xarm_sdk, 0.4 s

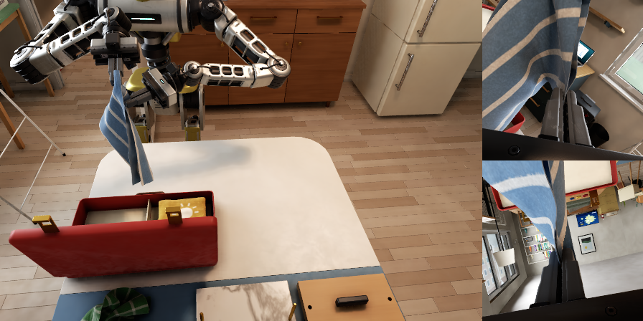R 497 19 439, 93 18 -31, -19 98 0, 2. L 434 14 334, 62 -77 -11, -72 -62 31, 2. Base. Camera 1200 312 841, -73 2 -68, 0 100 3
right.set_servo_cartesian([497.2, 19.0, 438.7, 179.1, 71.8, -169.9])
right.set_gripper_position(17)
left.set_servo_cartesian([433.8, 13.7, 333.6, 109.6, -70.6, 20.4])
left.set_gripper_position(18)
base.move(0.0, 0.0, 0.0)

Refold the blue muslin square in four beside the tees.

right.set_servo_cartesian([498.9, 7.5, 438.1, 164.7, 69.0, -187.6])
right.set_gripper_position(0)
left.set_servo_cartesian([434.9, 16.8, 334.5, 128.4, -72.3, 0.9])
left.set_gripper_position(31)
base.move(0.0, -0.1, 0.0)
